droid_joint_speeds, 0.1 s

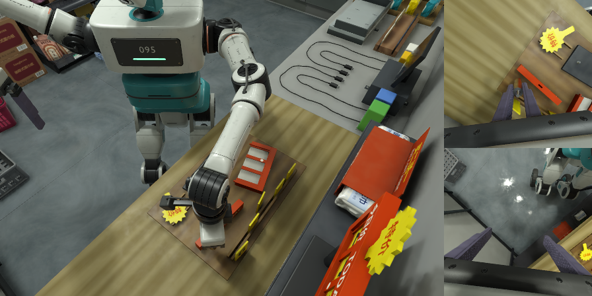R joints -14 129 29 106 -50 89 -150, 382 -336 260, 0 0 -100, 0 100 0, 128. L joints 101 14 -108 38 -71 89 -61, 637 201 112, 0 0 -100, -99 -11 0, 21. Torso joints 294. Base. Camera 868 224 796, -60 0 -80, 0 100 0

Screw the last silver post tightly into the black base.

[0.00, 0.00, 0.00, -0.01, 0.01, 0.01, 0.00, 0.00, 0.34, 0.18, -0.32, 0.54, 0.35, -0.04, 1.62, 0.88, -0.003, 0.000, 0.000, 0.00]
